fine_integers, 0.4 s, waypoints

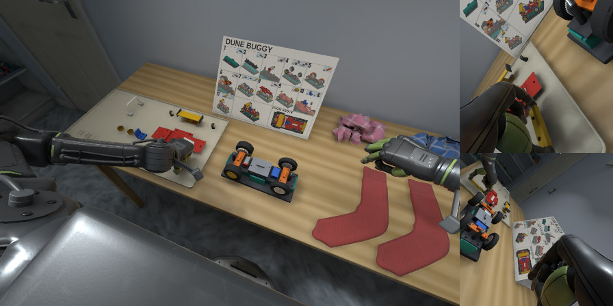R 491 -197 184, 41 33 -85, 21 87 44, 0, tips 21 44 80, 18 48 124, 6 43 75, -10 40 66, -22 39 60. L 377 321 35, 0 25 -97, -100 2 0, 45, tips 15 -5 124, 15 -87 125, 6 -44 67, -10 -40 60, -21 -40 55. Base. Head 22 55. Camera 89 28 625, 53 22 -82, 38 -93 0
49069,-19744,18408,4203,26812,5725,0,2088,4428,8038,1771,4764,12444,569,4310,7461,-979,4025,6623,-2241,3895,5960,37651,32131,3455,-20693,21047,2605,4491,1501,-534,12429,1476,-8676,12532,641,-4375,6742,-956,-4036,5974,-2117,-3970,5465,0,0,0,3884,9547

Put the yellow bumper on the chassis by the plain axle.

49034,-19790,18416,4188,26885,5681,0,2091,4375,7974,1776,4694,12436,592,4356,7492,-977,4026,6614,-2239,3896,5952,37625,32044,5925,-20726,21119,2673,3012,1562,-2274,12324,1596,-6902,12407,642,-4376,6384,-954,-4134,5720,-2125,-4090,5220,0,-8,0,3762,9519
